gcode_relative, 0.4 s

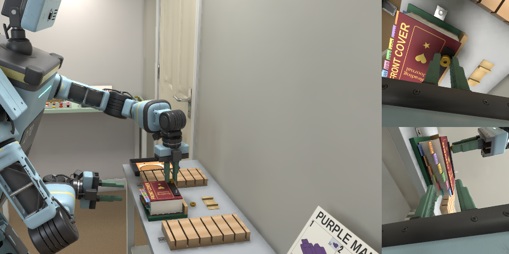R 358 44 73, 98 15 -14, 14 3 99, 36. L 534 112 91, 0 0 -100, 93 37 0, 19. Base. Camera 411 -1245 665, 13 95 -27, 99 -12 4

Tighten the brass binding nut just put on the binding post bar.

T2 G91 G1 X0.2 Y0.4 Z-0.1 A0.1 B-0.3 C-47.5 S0.0
